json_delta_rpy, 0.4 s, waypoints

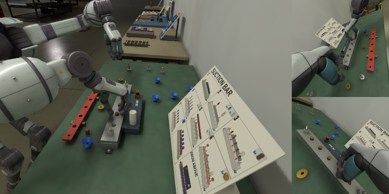R 794 40 69, 1 2 -100, 80 59 2, 19, tips 21 38 153, 34 76 155, 9 78 155. L 623 350 184, 0 1 -100, -87 50 0, 19, tips 22 -38 153, 34 -78 155, 9 -78 155. Base. Camera 1069 -444 497, -25 80 -54, 94 33 5

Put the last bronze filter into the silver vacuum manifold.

{"right": {"position": {"x": -5.6, "y": -8.3, "z": 12.0}, "rotation": {"roll": 0.0, "pitch": 0.0, "yaw": 3.0}, "grip": 0.23, "thumb": {"thumb_x": -0.1, "thumb_y": -3.0, "thumb_z": 0.0}, "index": {"index_x": -0.6, "index_y": 6.0, "index_z": 0.1}, "middle": {"middle_x": 0.0, "middle_y": 4.5, "middle_z": 0.0}}, "left": {"position": {"x": -0.3, "y": 0.3, "z": -0.8}, "thumb": {"thumb_x": 0.1, "thumb_y": 0.4, "thumb_z": 0.0}, "index": {"index_x": 0.0, "index_y": -0.3, "index_z": 0.0}, "middle": {"middle_x": 0.0, "middle_y": -0.8, "middle_z": 0.1}}, "base": {"forward": 0.1, "left": -0.1, "turn_left": 0.0}}
